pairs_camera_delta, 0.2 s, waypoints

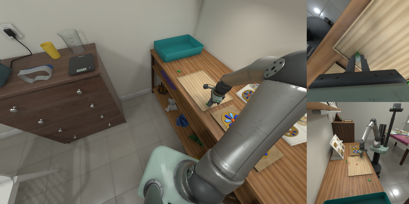R 406 12 738, 0 57 82, 31 -78 54, 16. Base. Camera 640, 0 -57 -82

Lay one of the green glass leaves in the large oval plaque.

position x=+0 y=-7 z=-11 rotation rx=+0.0 ry=+0.3 rz=+0.4 grip=-4 | base forward=+0 left=+0 turn_left=+0.0
